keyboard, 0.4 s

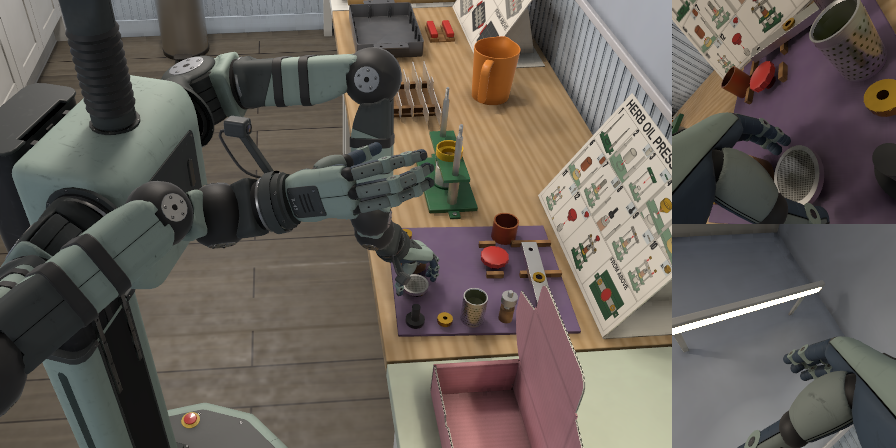R 57 428 601, 87 -11 48, 40 -42 -81, 81, tips 13 -10 103, 18 89 104, 3 90 105, -11 90 102. L 147 1001 979, 0 100 0, -83 0 -56, 64, tips 13 -1 104, 20 -78 106, 5 -78 105, -9 -34 56. Base. Camera 1032, -1 65 76, 100 1 0

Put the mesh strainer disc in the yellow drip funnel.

L> x13 thumb 0 -9 -1 index 0 6 0 middle 0 7 0
